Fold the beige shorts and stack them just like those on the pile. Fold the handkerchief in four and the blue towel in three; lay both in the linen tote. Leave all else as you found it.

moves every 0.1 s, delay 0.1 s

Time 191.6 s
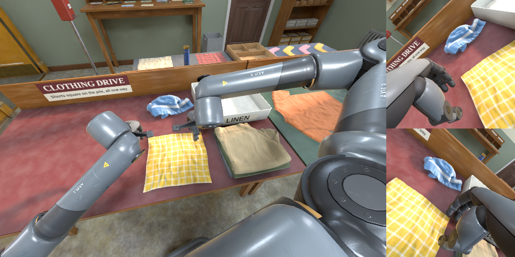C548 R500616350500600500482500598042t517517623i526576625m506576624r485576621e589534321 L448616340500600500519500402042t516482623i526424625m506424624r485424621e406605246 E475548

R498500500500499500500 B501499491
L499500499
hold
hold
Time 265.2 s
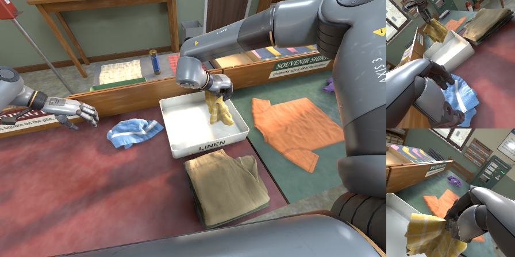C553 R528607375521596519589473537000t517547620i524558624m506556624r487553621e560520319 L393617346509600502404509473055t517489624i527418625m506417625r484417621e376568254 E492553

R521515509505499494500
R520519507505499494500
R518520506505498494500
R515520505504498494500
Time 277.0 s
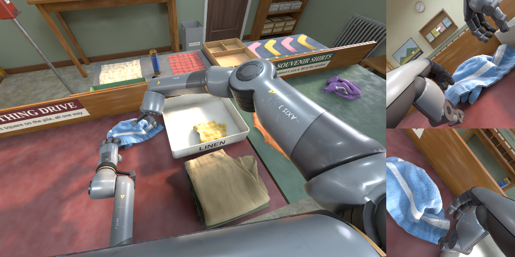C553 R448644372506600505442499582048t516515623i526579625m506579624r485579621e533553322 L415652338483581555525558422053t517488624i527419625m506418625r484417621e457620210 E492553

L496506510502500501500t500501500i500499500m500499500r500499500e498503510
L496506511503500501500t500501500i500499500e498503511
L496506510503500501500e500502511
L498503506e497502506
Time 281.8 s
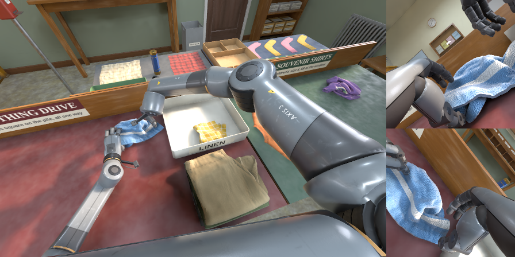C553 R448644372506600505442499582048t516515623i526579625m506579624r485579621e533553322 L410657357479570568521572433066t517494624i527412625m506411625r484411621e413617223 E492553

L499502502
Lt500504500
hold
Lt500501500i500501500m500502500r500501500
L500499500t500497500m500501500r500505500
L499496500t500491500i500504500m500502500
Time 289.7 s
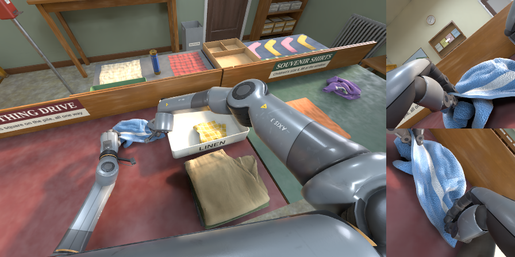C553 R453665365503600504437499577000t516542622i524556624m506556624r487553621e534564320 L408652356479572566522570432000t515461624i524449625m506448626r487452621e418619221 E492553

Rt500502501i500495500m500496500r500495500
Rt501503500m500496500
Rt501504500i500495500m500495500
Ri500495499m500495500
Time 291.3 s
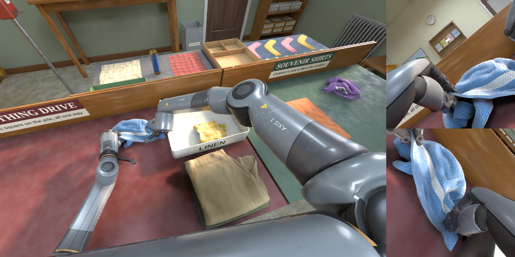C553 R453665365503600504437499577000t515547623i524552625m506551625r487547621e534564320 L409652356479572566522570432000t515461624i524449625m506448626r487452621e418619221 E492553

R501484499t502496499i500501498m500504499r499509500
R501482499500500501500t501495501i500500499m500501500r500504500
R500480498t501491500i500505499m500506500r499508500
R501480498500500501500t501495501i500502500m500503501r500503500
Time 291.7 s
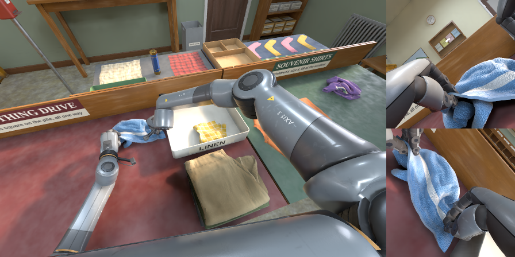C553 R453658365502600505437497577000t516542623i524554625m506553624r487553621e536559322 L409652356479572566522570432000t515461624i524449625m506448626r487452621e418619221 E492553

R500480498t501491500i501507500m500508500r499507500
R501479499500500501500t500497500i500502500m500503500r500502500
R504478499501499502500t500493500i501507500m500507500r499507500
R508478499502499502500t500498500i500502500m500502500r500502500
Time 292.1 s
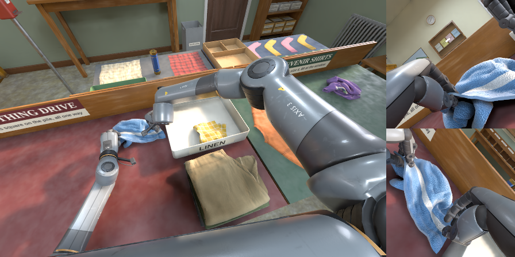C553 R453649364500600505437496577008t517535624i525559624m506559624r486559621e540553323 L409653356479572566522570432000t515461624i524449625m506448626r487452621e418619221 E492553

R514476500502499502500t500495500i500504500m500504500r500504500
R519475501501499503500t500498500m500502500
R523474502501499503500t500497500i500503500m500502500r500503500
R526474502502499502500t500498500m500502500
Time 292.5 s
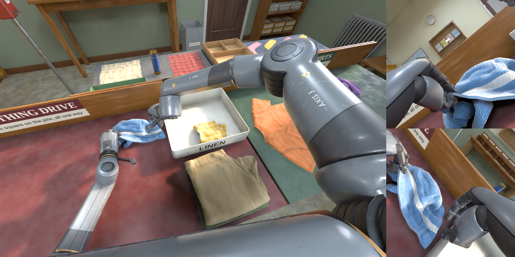C553 R460638365496600508436491576017t517530624i525563624m506564625r486564621e548544324 L409653356479572566522570432000t515461624i524449625m506448626r487452621e418619221 E492553

R528474502502499502500
R529475503501499502500t500498500i500501500r500501500
R529476503501499502500i500501500m500501500r500501500
R528477503501499503500i500501500m500501500r500501500
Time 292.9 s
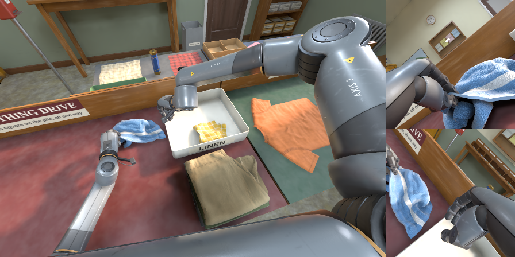C553 R472627366492599511435487575021t517528624i525565624m506565625r486565621e562536323 L409652356479572566522570432000t515461624i524449625m506448626r487452621e418619221 E492553

R525479502502500503500i500501500r500501500
R520482502502500502500
R511489501
hold
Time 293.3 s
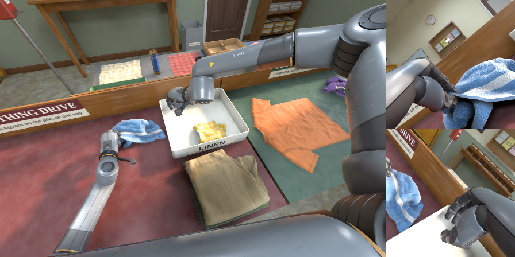C553 R481618367488598514435482574022t517528624i525566625m506566625r486566621e574530319 L408652356479572566522570432000t515461624i524449625m506448626r487452621e418619221 E492553

R500500500
hold
hold
R500501499499500501500
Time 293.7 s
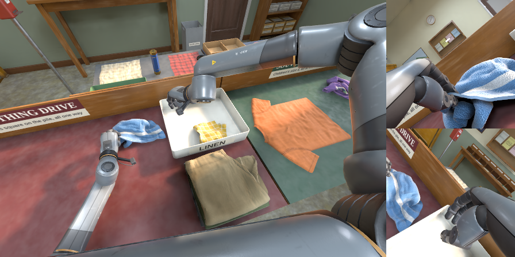C553 R482618367489598513435482574022t517528624i525566625m506566625r486566621e575529318 L409653356479572566522570432000t515461624i524449625m506448626r487452621e418619221 E492553

R497502496497501503500
R492503492494503506500e499502501
R487503487491504509500e497504502
R484504483487506512500e498506502
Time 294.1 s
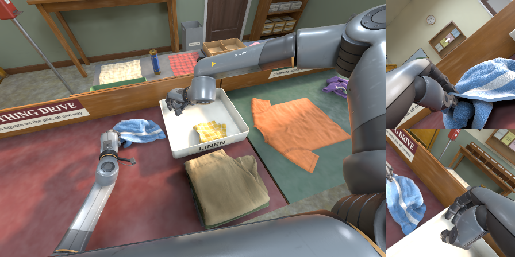C553 R479619364482598507438483577022t517528624i525566625m506566625r486566621e575530318 L408653356479572566522570432000t515461624i524449625m506448626r487452621e418619221 E492553

R481504479484508515500e500509502
R478502476481509517500e498511503 L500499500
R475501473477511520500e499513503
R473498472473513522500e498514503
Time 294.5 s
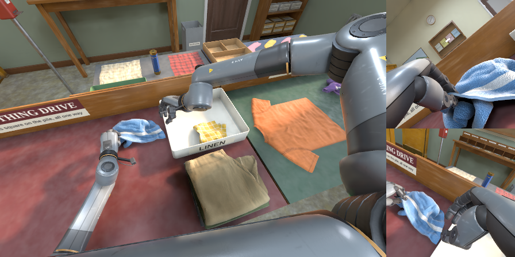C553 R470620354460591486452492587022t517528624i525566625m506566625r486566621e574533319 L408652356479572566522570432000t515461624i524449625m506448626r487452621e418619221 E492553

R472495471469515523500e498518503
R472491472466516525500e501519502
R472487473462518526500e500521502
R473484476459519526500e499520502
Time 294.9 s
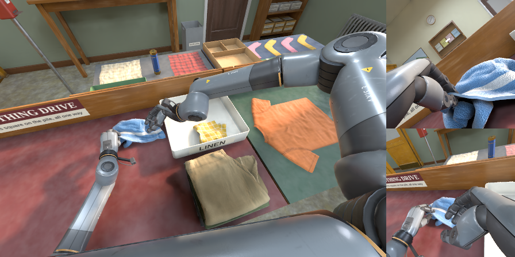C553 R456616341426557464472523593022t517528624i525566625m506566625r486566621e574540321 L408652356479572566522570432000t515461624i524449625m506448626r487452621e418619221 E492553

R475482480456519527500e498522501
R478479485452520528500e499523500
R482479491449521527500e499525499
R486480496447520527500e499527498
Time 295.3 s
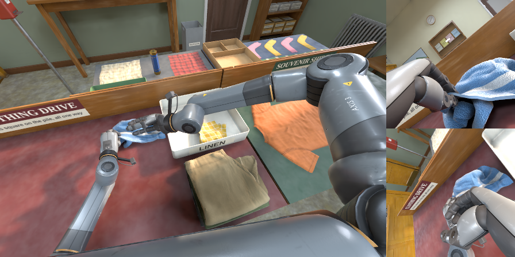C553 R445605334404497472478571567022t517528624i525566625m506566625r486566621e573549321 L408652356479572566522570432000t515461624i524449625m506448626r487452621e418618221 E492553

R491482502445520528500e499527497
R495486506444519529500e500527496
R499491510443519529500e499527495
R502495513443519530500e499526494
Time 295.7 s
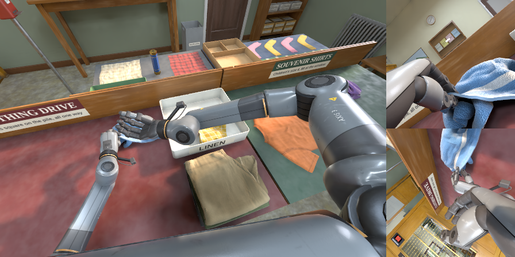C553 R442596337415453524453588506022t517528624i525566625m506566625r486566621e573561320 L408652356479572566522570432000t515461624i524449625m506448626r487452621e418619221 E492553

R506501514443518531500e499526493
R509507514444517531500e499526492
R511511514446517532500e500526491
R512515513449517532500e499526490
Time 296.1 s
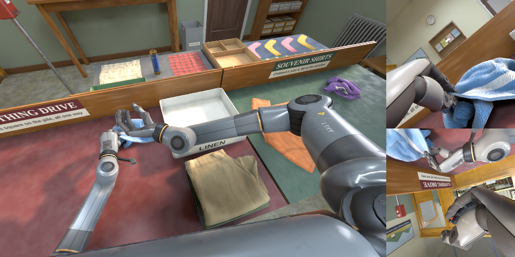C553 R446598346450468581416542464022t517528624i525566625m506566625r486567621e573572317 L408652356479572566522570432000t515461624i524449625m506448626r487452621e418619221 E492553

R512518511451517532500e499525489
R513520508454517532500e499523488
R513521506458517532500e499521488
R513522504461517531500e499520488
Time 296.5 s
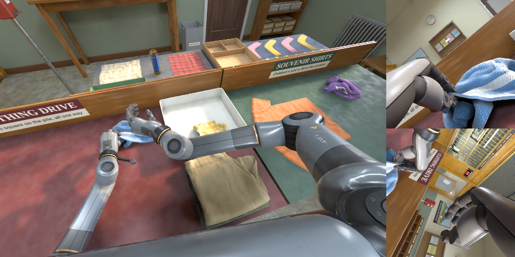C553 R452608351478519596405474483022t517528624i525566625m506566625r486567621e572583312 L408652356479572566522570432000t515461624i524449625m506448626r487452621e418619221 E492553

R512522503464517529500e499519489
R512522501468517527500e499517489
R512520501472517525500e499516489
R511519499475516522500e499514489
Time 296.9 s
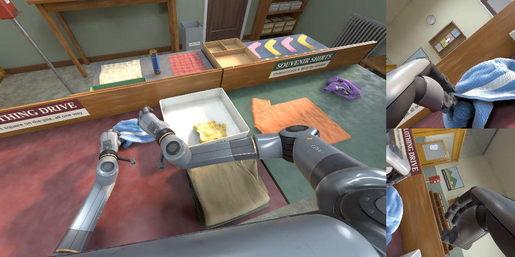C553 R458619351485558580426440530022t517528624i525566625m506566625r486567621e572591307 L408652356479572566522570432000t515461624i524449625m506448626r487452621e418619221 E492553

R510518498479515520500e499512490
R509515498482514517500e499510492
R508513498485512514500e499509493
R507510498488510512500e499507494
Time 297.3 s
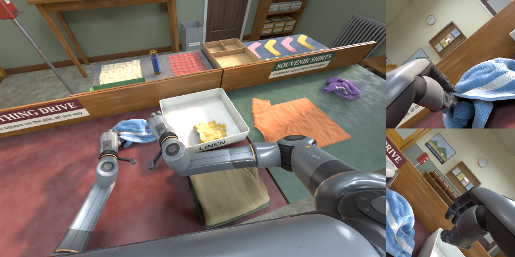C553 R462627350482576562455437563022t517528624i525566625m506566625r486567621e572596303 L408652356479572566522570432000t515461624i524449625m506448626r487452621e418619221 E492553

R505508499491508509500e499505495
R503506499494506506500e499504497
R502503499497504503500
hold
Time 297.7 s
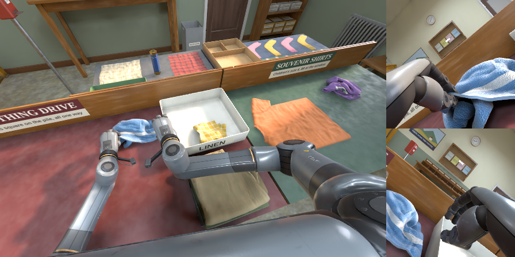C553 R464631349478581555470441575022t517528624i525566625m506566625r486567621e572599301 L408652356479572566522570432000t515461624i524449625m506448626r487452621e418619221 E492553

hold
R497502499t500498500i500502500m500502500r500502500 L500494499498500500500
R493505497501500500500t500497500i500503500m500503500r500503500 L500488499497500499500
R492507496t500496500i500504500m500504500r500504500 L500484498497500499500
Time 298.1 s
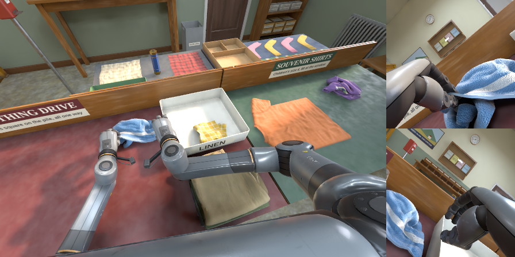C553 R463631349479581555471441575024t517527624i525567625m506567625r486568621e571599301 L408651356479573565522568430000t515461624i524449625m506448626r487452621e420619221 E492553

R491508496i500502500m500502500r500502500 L499482498497500499500
R490509496500501500500t500496500i500503500m500503500r500503500 L499481498497500499500
R489510496t500498500 L498482498497500499500
R489510496501500500500t500496500i500504500m500504500r500504500 L498484498496500499500
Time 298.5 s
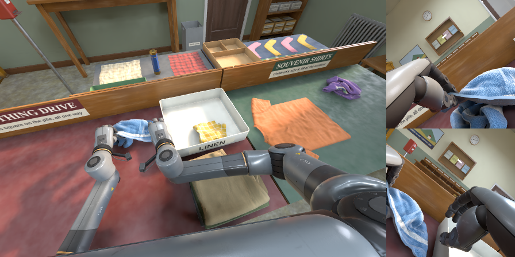C553 R459635347479580556471441575032t517523624i526571625m506571625r485571621e567602300 L408643355481576562523565427000t515461624i524449625m506448626r487452621e420619219 E492553

R490510496501500501500t500498500i500502500m500502500r500502500 L499485498496499499500
R491512497t500496500i500504500m500504500r500504500e488503499 L499485498497499499500
R491513498500501500500i500502500m500502500r500502500e488502499 L499486498497500500500
R490514499t500496500i500504500m500504500r500504500 L498487497496500499500
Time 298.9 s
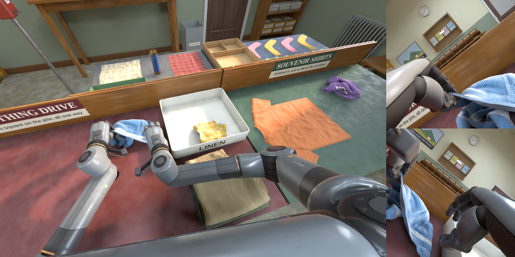C553 R455640346479580556472440575040t517519624i526575625m506575625r485575621e562604299 L407637354482580558524561424000t515461624i524449625m506448626r487452621e411615219 E492553

R489516499t500498500i500502500m500502500r500502500 L498489497496500499500
R489517500501500500500t500496500i500504500m500504500r500504500 L498489497496500499500
R490517501t500498500i500502500m500502500r500502500 L498488497497500499500
R490517501t500496500i500504500m500504500r500504500 L498489497497500499500
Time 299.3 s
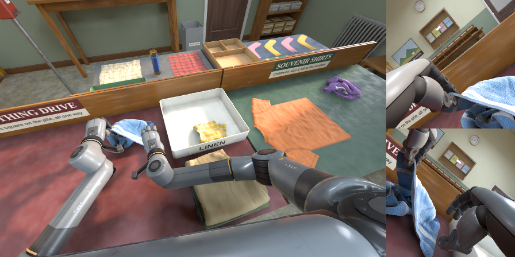C553 R450647346479579557473439574047t517515624i526579625m506579625r485579621e556606297 L407632353483583553525556421000t515461624i524449625m506448626r487452621e404611220 E492553

R490516501500501501500t500498500i500502500m500502500r500502500 L497490498496500499500
R491514501t500495500i500504500m500504500r500504500 L497490498496500499500
R492512501 L498491498497500499500
R496507500
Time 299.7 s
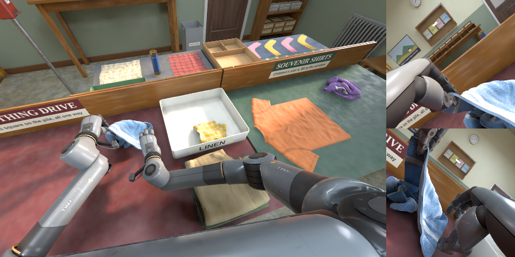C553 R446654346479579558474439575055t516512624i527582625m506582625r484583621e550607295 L406628351485586549526551418000t515461624i524449625m506448626r487452621e399608221 E492553

R499502500
hold
hold
hold
R499499493499503504500t500501500e498502498
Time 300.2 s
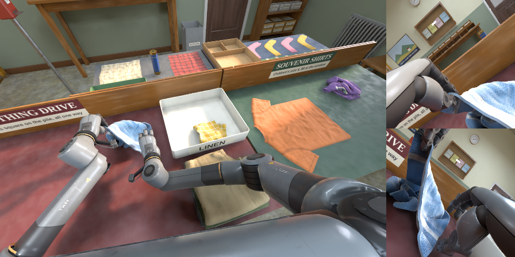C553 R445655346479579558474439575057t516510624i527583625m506584625r484584621e548608294 L406627351485586548526550418000t515461624i524449625m506448626r487452621e397607221 E492553

R498497486497506509500e496505493
R497496482497507511500
R497496482497508511500t500501500i500499500r500499500
R495497485496508511500m500499500
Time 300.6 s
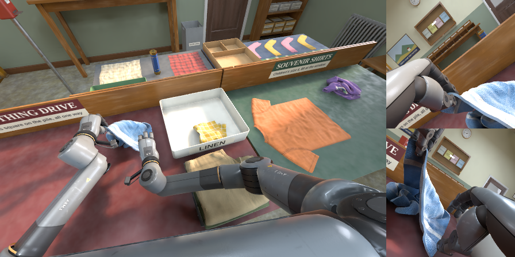C553 R444654341475578557486439578057t517511624i527583625m506584625r484584621e547609291 L406627351485586548526550418000t515461624i524449625m506448626r487452621e398607221 E492553

R494499489496507511500
R491501493497506511500
R489502496498506511500
R488503497499506511500
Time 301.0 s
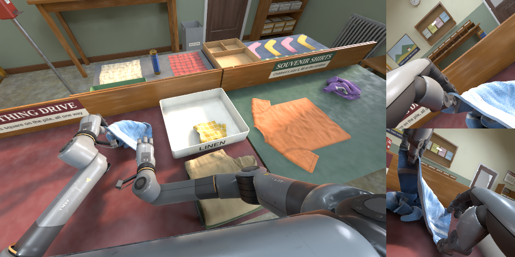C553 R441653336468577556504443582056t517511624i527583625m506583625r484583621e543613286 L406627351485586548526550418000t515461624i524449625m506448626r487452621e398607221 E492553

R488504497499505511500r500499500
R488504499499505511500i500499500m500499500e482497498
R488504500499505511500e481493503
R491504501498505510500e483493504
